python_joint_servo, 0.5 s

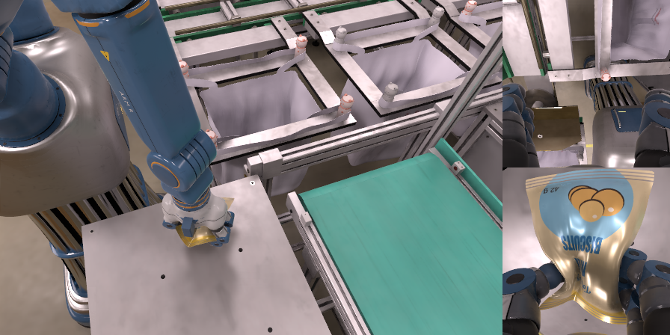R joints 14 31 -34 128 10 12 -23, 282 -406 939, 0 0 -100, 88 -48 0, 34, tips 0 -28 114, 16 30 116, -15 27 116. L joints -22 22 -21 106 -15 55 101, 448 191 1145, 0 0 -100, 0 -100 0, 115, tips 0 72 116, 15 -71 117, -15 -71 117. Torso joints 285. Camera 265 -699 1524, 22 54 -81, 94 -35 2
right.servo_j([0.247, 0.536, -0.596, 2.234, 0.169, 0.208, -0.404])
right.gripper.move(0.034)
right.move_thumb(0.000, -0.028, 0.114)
right.move_index(0.016, 0.030, 0.116)
right.move_middle(-0.015, 0.027, 0.116)
left.servo_j([-0.378, 0.384, -0.365, 1.856, -0.266, 0.955, 1.765])
left.gripper.move(0.115)
left.move_thumb(0.000, 0.072, 0.116)
left.move_index(0.015, -0.071, 0.117)
left.move_middle(-0.015, -0.071, 0.117)
torso.move(0.285)

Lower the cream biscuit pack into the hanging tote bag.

right.servo_j([-0.016, 0.425, -0.823, 2.254, 0.135, 0.352, -0.347])
right.move_thumb(0.000, -0.028, 0.115)
right.move_index(0.016, 0.028, 0.117)
right.move_middle(-0.015, 0.027, 0.117)
left.servo_j([-0.378, 0.383, -0.365, 1.856, -0.265, 0.955, 1.764])
